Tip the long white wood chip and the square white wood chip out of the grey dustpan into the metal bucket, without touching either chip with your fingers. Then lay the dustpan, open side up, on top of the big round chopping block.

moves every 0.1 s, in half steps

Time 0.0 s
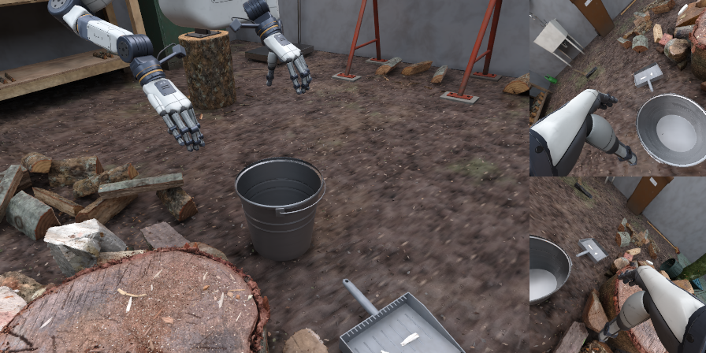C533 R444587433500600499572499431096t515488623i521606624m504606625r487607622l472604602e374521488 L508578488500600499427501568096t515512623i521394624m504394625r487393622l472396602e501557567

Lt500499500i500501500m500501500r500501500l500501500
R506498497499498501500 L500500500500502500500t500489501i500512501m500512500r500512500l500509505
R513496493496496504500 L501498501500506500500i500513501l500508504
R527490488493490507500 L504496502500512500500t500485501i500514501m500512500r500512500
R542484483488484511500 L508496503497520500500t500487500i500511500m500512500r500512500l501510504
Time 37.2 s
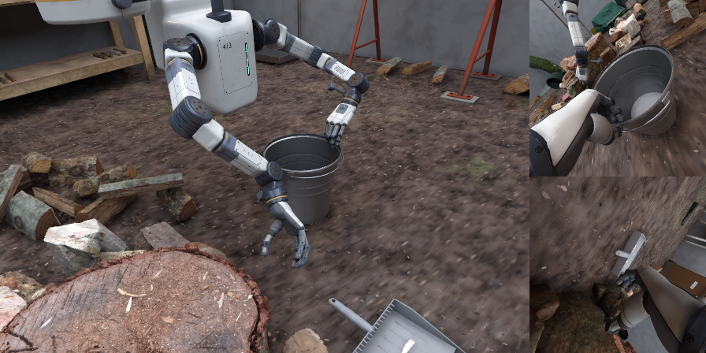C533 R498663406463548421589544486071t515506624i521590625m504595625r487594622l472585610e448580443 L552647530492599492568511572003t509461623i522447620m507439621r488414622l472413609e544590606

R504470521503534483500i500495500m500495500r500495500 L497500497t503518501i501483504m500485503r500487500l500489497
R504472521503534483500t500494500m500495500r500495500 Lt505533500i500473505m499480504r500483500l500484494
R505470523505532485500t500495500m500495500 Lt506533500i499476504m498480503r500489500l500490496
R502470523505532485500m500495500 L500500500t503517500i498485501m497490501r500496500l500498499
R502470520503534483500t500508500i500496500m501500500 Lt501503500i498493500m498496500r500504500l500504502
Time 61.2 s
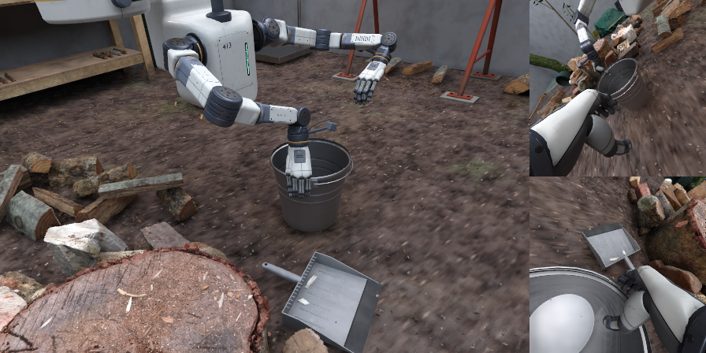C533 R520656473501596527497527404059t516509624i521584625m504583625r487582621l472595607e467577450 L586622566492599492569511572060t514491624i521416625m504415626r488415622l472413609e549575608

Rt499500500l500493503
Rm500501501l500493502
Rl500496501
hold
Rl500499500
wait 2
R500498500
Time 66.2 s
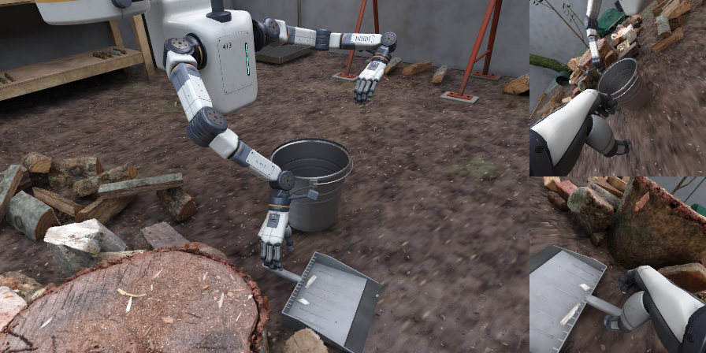C533 R501682422517598490452500412060t515509624i521584625m504584626r487585622l479542600e455590450 L586622566492599492569511572060t514491624i521416625m504415626r488415622l472413609e549575608

R499504501
Rl501498497
Rl501498496
hold
Rl501499496
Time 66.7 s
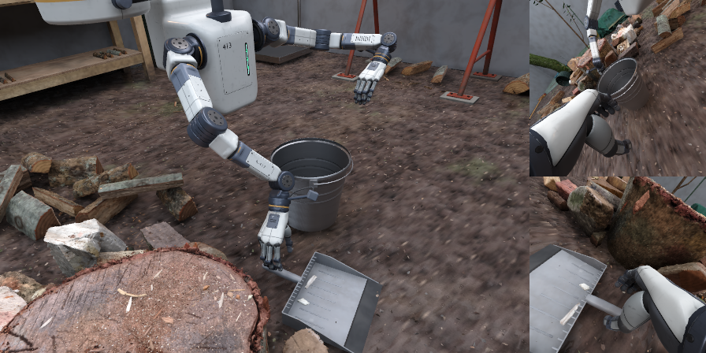C533 R501683422517598490452500412060t515509624i521584625m504584626r487585622l480538594e455590450 L586622566492599492569511572060t514491624i521416625m504415626r488415622l472413609e549575608

R501506499l501499497
R501518499
R501534501500502500500
R501548501
R500548500
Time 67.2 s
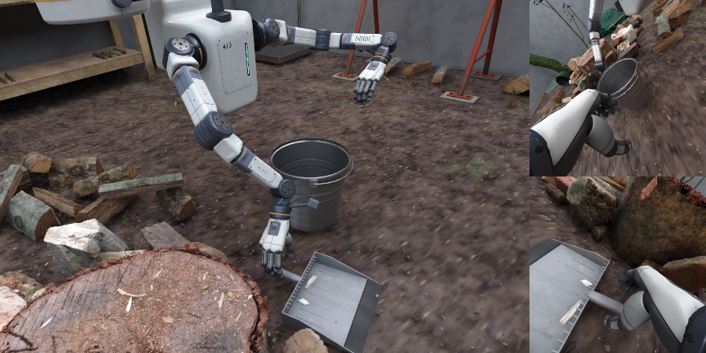C533 R501691422516598490451500413060t515509624i521584625m504584626r487585622l481538592e458596455 L586622566492599492569511572060t514491624i521416625m504415626r488415622l472413609e549575608

R500540500
R501530499
R501526499
R500520500
R500514500
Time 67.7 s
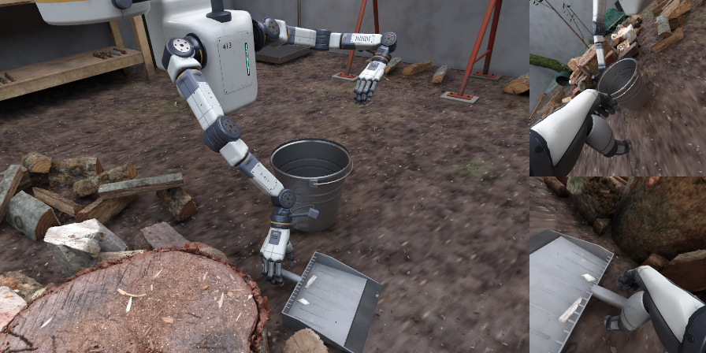C533 R501699422516598490451500413060t515509624i521584625m504584626r487585622l481538592e462602464 L586622566492599492569511572060t514491624i521416625m504415626r488415622l472413609e549575608

R500508500
hold
hold
R500500500
R500504500
R500508500
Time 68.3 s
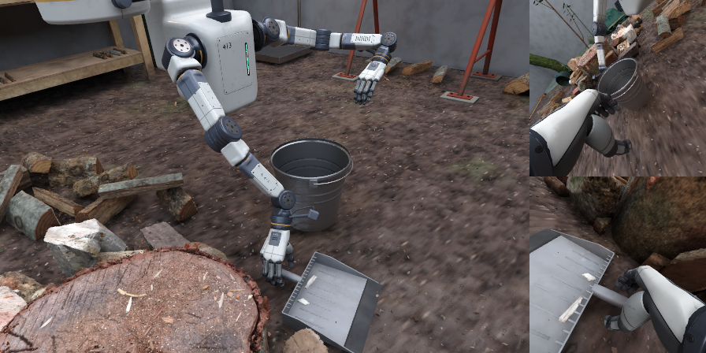C533 R501700422516598490451500413060t515509624i521584625m504584626r487585622l481538592e463604466 L586622566492599492569511572060t514491624i521416625m504415626r488415622l472413609e549575608

R500508500
R501508501l499501500
hold
Rl499501501
Rl499502502
Rl499502503
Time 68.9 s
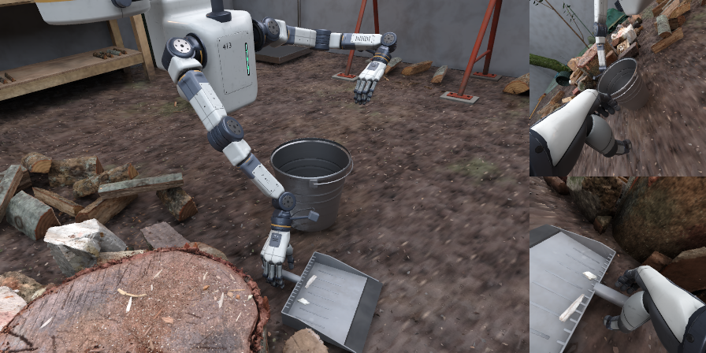C533 R501701422516598490451500413060t515509624i521584625m504584626r487585622l481537591e464605468 L586622566492599492569511572060t514491624i521416625m504415626r488415622l472413609e549575608

Rt501512500i500493500m500492500r500494500
Rt502522501i501491502m500491502r500488500l500502504
Rt502526499i501483498m500484496
Rt503525497i501483497m500484495
Rt503523495i500484496m500484494l500501500
